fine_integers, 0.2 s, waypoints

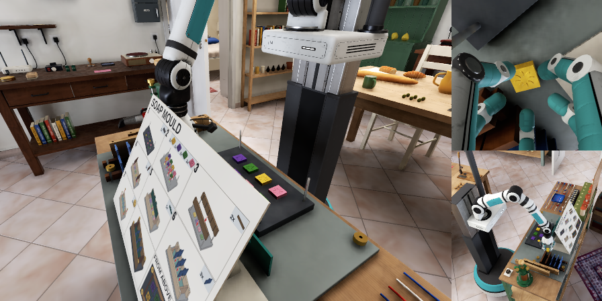R 613 105 61, 4 -4 -100, 100 -3 4, 49, tips 0 -32 147, 31 -10 147, 19 26 146, -19 26 147, -30 -10 146. Base. Camera 782 674 441, -43 -74 -52, -86 50 0
61336,10473,6099,22123,21506,-1,4906,0,-3246,14681,3061,-1004,14660,1905,2649,14617,-1891,2643,14651,-3048,-1028,14622,0,0,0

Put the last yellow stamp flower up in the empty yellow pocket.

61348,10506,3983,22271,21463,18,4910,0,-3257,14680,3046,-1035,14658,1906,2664,14612,-1891,2658,14647,-3057,-1040,14618,21,-9,-3
